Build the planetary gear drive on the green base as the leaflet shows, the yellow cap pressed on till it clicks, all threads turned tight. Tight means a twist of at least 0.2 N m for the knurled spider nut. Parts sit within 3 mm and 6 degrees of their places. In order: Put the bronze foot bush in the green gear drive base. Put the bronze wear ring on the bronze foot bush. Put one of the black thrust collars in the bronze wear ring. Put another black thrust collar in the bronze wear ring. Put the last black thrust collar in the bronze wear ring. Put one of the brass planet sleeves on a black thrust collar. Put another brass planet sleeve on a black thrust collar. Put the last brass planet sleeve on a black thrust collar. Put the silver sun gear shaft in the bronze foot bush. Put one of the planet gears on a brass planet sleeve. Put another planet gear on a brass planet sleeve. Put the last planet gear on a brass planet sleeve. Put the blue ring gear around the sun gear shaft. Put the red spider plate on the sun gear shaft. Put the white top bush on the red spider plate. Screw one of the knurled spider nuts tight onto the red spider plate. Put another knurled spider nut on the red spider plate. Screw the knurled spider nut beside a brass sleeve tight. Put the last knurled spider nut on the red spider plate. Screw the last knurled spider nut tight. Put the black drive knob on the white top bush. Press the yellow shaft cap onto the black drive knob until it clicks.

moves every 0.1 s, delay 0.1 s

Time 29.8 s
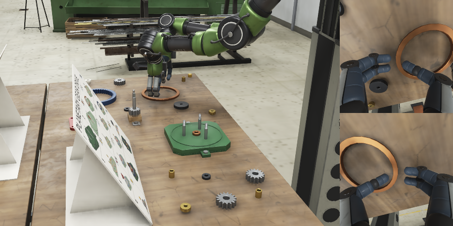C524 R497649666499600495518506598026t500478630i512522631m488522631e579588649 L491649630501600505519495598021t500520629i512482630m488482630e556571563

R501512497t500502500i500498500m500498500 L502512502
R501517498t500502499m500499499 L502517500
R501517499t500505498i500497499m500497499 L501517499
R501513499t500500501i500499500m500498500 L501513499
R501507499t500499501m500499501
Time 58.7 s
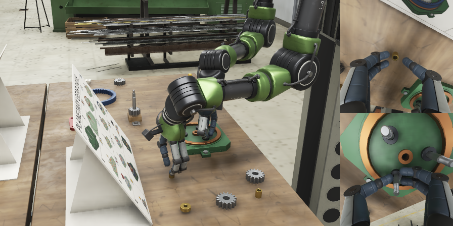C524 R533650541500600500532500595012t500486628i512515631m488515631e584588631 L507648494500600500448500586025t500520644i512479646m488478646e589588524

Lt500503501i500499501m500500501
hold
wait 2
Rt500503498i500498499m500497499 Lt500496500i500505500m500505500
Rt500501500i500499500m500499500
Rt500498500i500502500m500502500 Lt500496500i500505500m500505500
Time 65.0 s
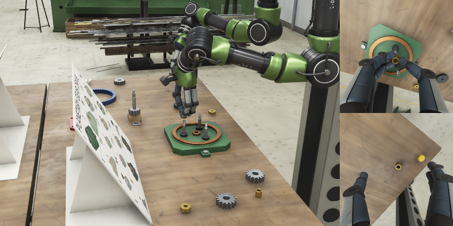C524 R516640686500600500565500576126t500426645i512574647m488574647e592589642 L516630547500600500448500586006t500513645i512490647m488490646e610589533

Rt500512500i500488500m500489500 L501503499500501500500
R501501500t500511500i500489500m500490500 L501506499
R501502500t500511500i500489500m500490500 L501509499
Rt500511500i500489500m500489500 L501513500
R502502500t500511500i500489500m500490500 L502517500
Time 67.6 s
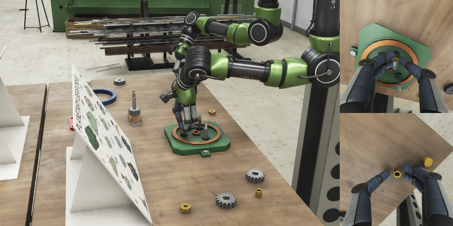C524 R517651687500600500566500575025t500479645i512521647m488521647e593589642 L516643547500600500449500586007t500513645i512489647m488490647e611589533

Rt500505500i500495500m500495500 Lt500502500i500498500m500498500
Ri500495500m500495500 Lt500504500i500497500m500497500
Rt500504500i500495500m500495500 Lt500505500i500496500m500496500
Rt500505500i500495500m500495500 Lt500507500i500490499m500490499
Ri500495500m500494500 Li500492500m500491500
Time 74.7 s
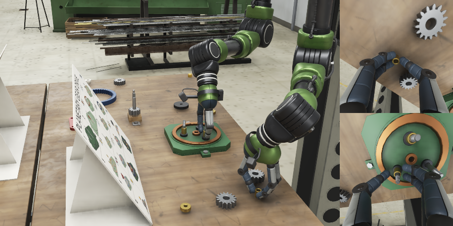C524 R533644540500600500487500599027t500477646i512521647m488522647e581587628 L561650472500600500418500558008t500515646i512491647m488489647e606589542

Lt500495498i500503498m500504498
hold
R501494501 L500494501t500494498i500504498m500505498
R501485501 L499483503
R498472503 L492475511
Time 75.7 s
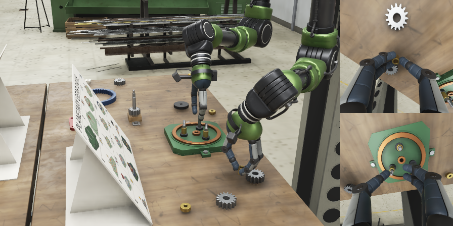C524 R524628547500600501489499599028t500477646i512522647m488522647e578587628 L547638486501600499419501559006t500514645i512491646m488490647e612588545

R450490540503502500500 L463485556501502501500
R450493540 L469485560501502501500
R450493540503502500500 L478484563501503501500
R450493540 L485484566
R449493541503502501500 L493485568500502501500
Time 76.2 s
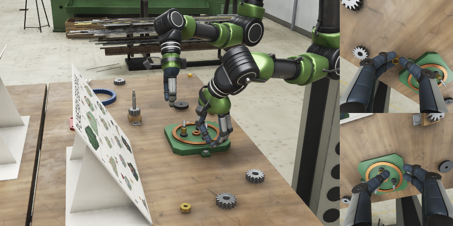C524 R501625563500600504491496600028t500477646i512522647m488522647e569585627 L533632511501600499422501562006t500514645i512491646m488490647e621587543

R449493541 L500486569
R450493540503502501500 L504487569501502501500
R452493538 L503490568501502501500
R458494534503502501500 L500495568501502501500
R466495527 L495502566
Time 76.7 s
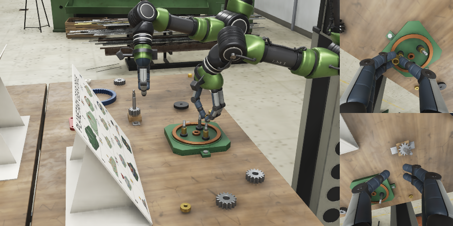C524 R479622579500600507494493600028t500477646i512522647m488522647e556581627 L532627540500600499423501564006t500514645i512491646m488490647e631585534

R478497518 L492506559501502500500
R489498509 L491508546
L493507531
L497504516
L500501506501500501500
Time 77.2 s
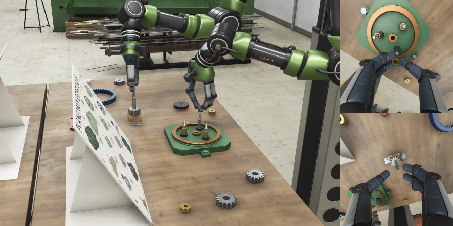C524 R473621584499600509495491599028t500477646i512522647m488522647e552579627 L528630558501600499424501565006t500514645i512491646m488490647e625586528

R502499500500500500500
hold
hold
R502501501 L501502500
R503505502 L501505499
R504514502 L502507499
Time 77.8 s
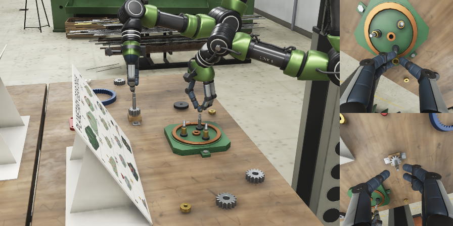C524 R473622584499600509495491599028t500477646i512522647m488522647e552579627 L528630559500600500424500566006t500514645i512491646m488490647e625586528

R503522501 L502509500
R502528501 L501513500
R501530500 L501517500
R501528500 L500521500
R501523500 L501523500
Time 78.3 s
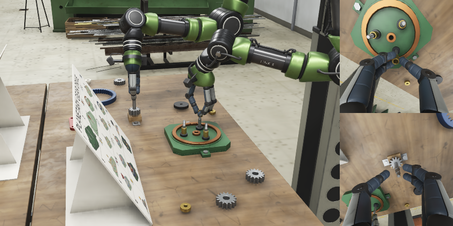C524 R474632584500600509495491599028t500477646i512522647m488522647e554580628 L529636558500600500424500565006t500514645i512491646m488490647e626586527

R501515501 L501520501
L502516501
L502509501
hold
hold
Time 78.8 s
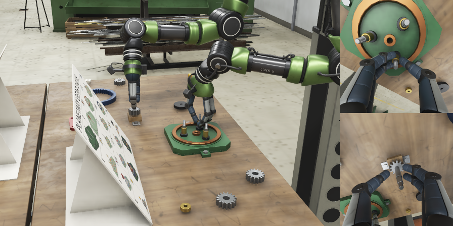C524 R474637584500600509495491599028t500477646i512522647m488522647e554580628 L528643558500600500424500565006t500514645i512491646m488490647e626586527

hold
Rt500505500i500496500m500495500 Lt500496499i500503499m500503499
Ri500495500m500494500 Lt500499500i500501500m500501500
Rt500505500i500495500m500494500 Lt500501500i500499500m500499500
Rt500505500i500495500m500494500 L501500501t500502500i500498500m500498500
Rt500505500i500495500m500494500 Lt500503500i500496500m500496500
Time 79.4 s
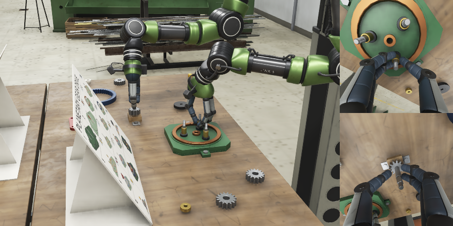C524 R474637584499600509495491599017t500482646i512517647m488516647e554580628 L528643558500600500424500565008t500515645i512490647m488489647e626586527

Rt500505500i500495500m500494500 Lt500504500i500495500m500495500
R501499500t500505500i500495500m500494500 Lt500512500i500484500m500487500
Rt500505500i500495500m500494500 Lt500519500i500479500m500480500
Rt500505500i500495500m500494500 Lt500522500i500477500m500478500
Rt500501500i500497500 Lt500514500i500484500m500484500
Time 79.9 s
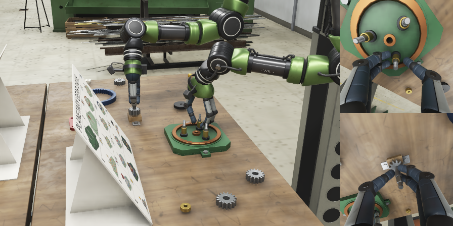C524 R474637584499600509495491599003t500489646i512511647m488508647e554580628 L529644558500600500424500566041t500531646i512472647m488473647e626586527

Rt500503498i500497498m500497498 L501499500
Rt500506497i500496498m500496497
R501498501 L501498500
R501489500t500506498i500495499 L501489500
R502478500i500495498m500497499 L501477500
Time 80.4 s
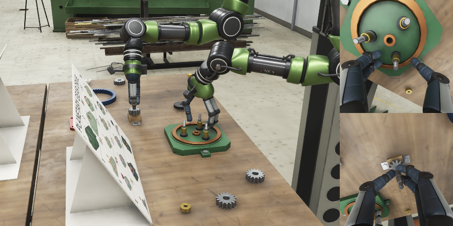C524 R474637584500600509495491599000t500491645i512510647m488505646e554580628 L528643558500600500424500566063t500541646i512460647m488461647e626586527

R507466496500501500500 L501463498
R514460491500502500500m500497499 L502456493
R528466480500504500500 L503460477
R540477471500506500500 L505471459500498500500
R549487464500508500500 L507486444
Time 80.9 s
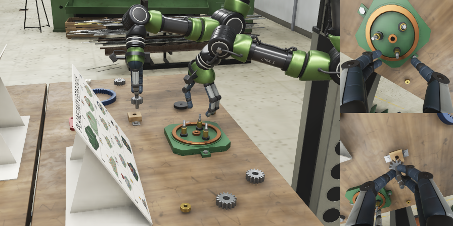C524 R479624580499600508498492600000t500491645i512510647m488504646e559582627 L529628554500600500424500565063t500541646i512460647m488461647e628586530

R552491462500509500500 L507497436499497500500
R553492461500509499500 L507504433499497500500
R553492461500508499500 L507506432499497500500
R552492461500508500500 L507507432499497500500
R552492462500508500500 L507507432499497500500
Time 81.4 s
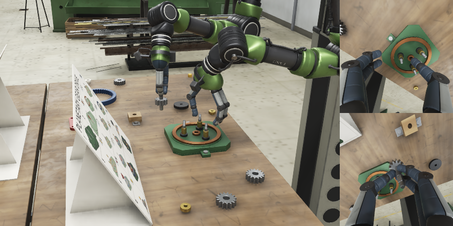C524 R502620564501600509510491599000t500491645i512510647m488504646e571585626 L533627526500600501422499562063t500541646i512460647m488461647e627585542

R551492463500508500500 L507507431499497499500
R549492465499507500500 L507507431499497499500
R541493471499506500500 L507507431499497499500
R530495478499505500500 L507507431499497500500
R517496488 L507507431499497500500
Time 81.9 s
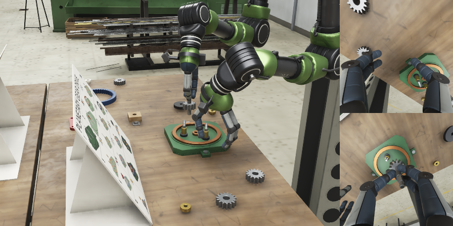C524 R523617549501600509521491597000t500491645i512510647m488504646e578586625 L536630497500600501419499558063t500541646i512460647m488461647e613588542

R508498495 L507507432499497500500
L506509434499497499500
L506512439499497499500
L505518456
L504521475
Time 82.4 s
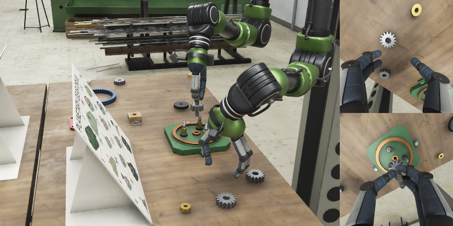C524 R525617547502600508523492597000t500491645i512510647m488504646e578586625 L539635468500600501416499555063t500541646i512460647m488461647e601589529

L502516490
hold
L501501500
hold
hold
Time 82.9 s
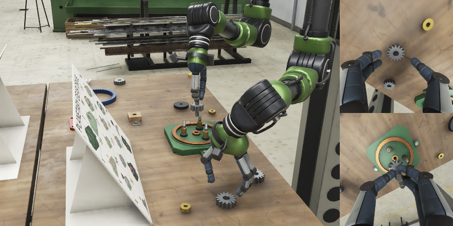C524 R526617547502600508523492597000t500491645i512510647m488504646e579586625 L540640464500600500416500554063t500541646i512460647m488461647e600589528

hold
R502508500501501501500 L502510502
R503517500502502502500 L502520502500499500500
R503528501502502502500 L502525503
R502531501 L501522501
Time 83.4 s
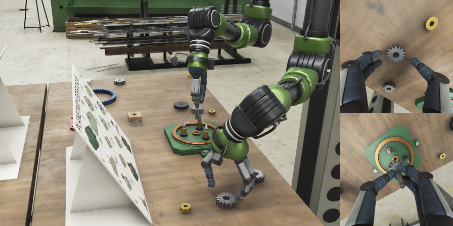C524 R526622547500599510524490596000t500491645i512510647m488504646e579587626 L540645464500600500416500554063t500541646i512460647m488461647e600589528

R501528501500501501500 L501518501
R501521501 L501513501
R501516501 L501508501
R501513501
R501514501
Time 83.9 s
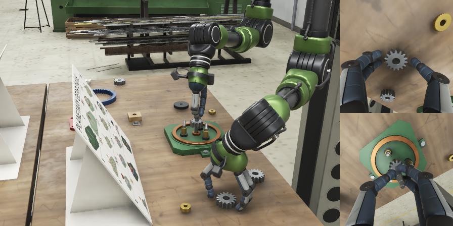C524 R526632547500599510525490596000t500492645i512509646m488504646e581587627 L540651464500600500416500554063t500541646i512460647m488461647e600589528

R502515502
R502513502
hold
hold
hold
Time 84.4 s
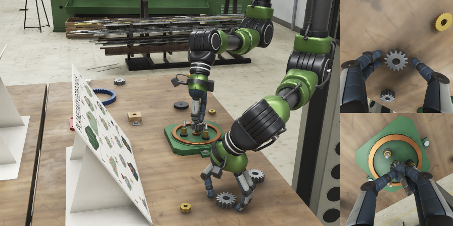C524 R526636547500599510525490596000t500494644i512507646m488503646e581587628 L540651464500600500416500554063t500541646i512460647m488461647e600589528

hold
hold
R501499501
hold
L501498502
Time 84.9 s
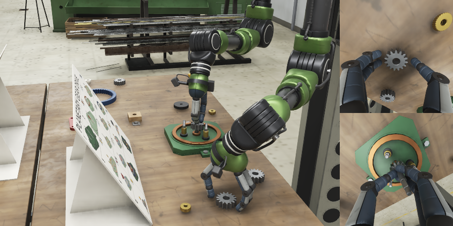C524 R526636547500599510525490596000t500494644i512507646m488504646e581587628 L540651464500600500416500554063t500541646i512460647m488461647e600589528

hold
hold
L501499501
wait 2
R500499500501500499500
R499498500503500497500
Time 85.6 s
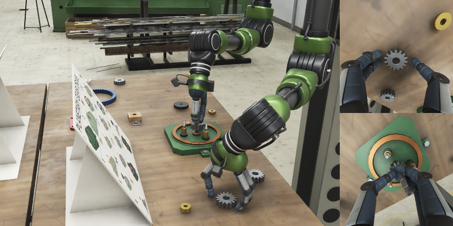C524 R526636547500599510525490596000t500494644i512507646m488503646e581587628 L540651464500600500416500554063t500541646i512460647m488461647e600589528

R499498499504500496500
R498498499504500496500
hold
R500499500
hold
